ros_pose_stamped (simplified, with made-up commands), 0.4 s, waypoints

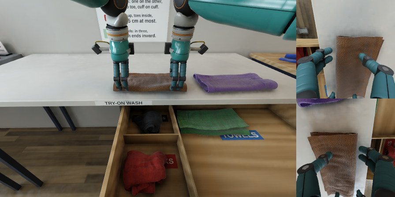R 599 -96 862, 14 1 -99, -99 0 -14, 66, tips 0 -42 145, 12 40 147, -12 41 147. L 599 87 862, 15 1 -99, 99 -1 15, 66, tips 0 42 145, 12 -41 147, -12 -41 146. Base. Head 0 35. Camera 196 0 1063, 81 0 -58, 0 -100 0
right_pose: {position: {x: 0.5995, y: -0.0958, z: 0.8617}, orientation: {x: -0.707, y: 0.703, z: -0.048, w: 0.053}}
right_gripper: {position: 0.0660}
right_thumb: {thumb_x: 0.0000, thumb_y: -0.0423, thumb_z: 0.1454}
right_index: {index_x: 0.0115, index_y: 0.0405, index_z: 0.1469}
right_middle: {middle_x: -0.0115, middle_y: 0.0410, middle_z: 0.1468}
left_pose: {position: {x: 0.5986, y: 0.0869, z: 0.8618}, orientation: {x: 0.707, y: 0.703, z: 0.057, w: 0.050}}
left_gripper: {position: 0.0655}
left_thumb: {thumb_x: 0.0000, thumb_y: 0.0418, thumb_z: 0.1454}
left_index: {index_x: 0.0115, index_y: -0.0406, index_z: 0.1466}
left_middle: {middle_x: -0.0115, middle_y: -0.0410, middle_z: 0.1462}
base: {forward: 0.0000, left: 0.0000, turn_left: 0.000}
head: {pan: 0.001, tilt: 0.619}

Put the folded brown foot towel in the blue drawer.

right_pose: {position: {x: 0.5977, y: -0.0956, z: 0.8424}, orientation: {x: -0.710, y: 0.700, z: -0.045, w: 0.051}}
right_gripper: {position: 0.0661}
right_thumb: {thumb_x: 0.0000, thumb_y: -0.0416, thumb_z: 0.1462}
right_index: {index_x: 0.0115, index_y: 0.0408, index_z: 0.1469}
right_middle: {middle_x: -0.0115, middle_y: 0.0408, middle_z: 0.1469}
left_pose: {position: {x: 0.5967, y: 0.0871, z: 0.8423}, orientation: {x: 0.704, y: 0.707, z: 0.051, w: 0.047}}
left_gripper: {position: 0.0662}
left_thumb: {thumb_x: 0.0000, thumb_y: 0.0425, thumb_z: 0.1453}
left_index: {index_x: 0.0115, index_y: -0.0410, index_z: 0.1466}
left_middle: {middle_x: -0.0115, middle_y: -0.0413, middle_z: 0.1462}
base: {forward: -0.0002, left: 0.0000, turn_left: 0.000}
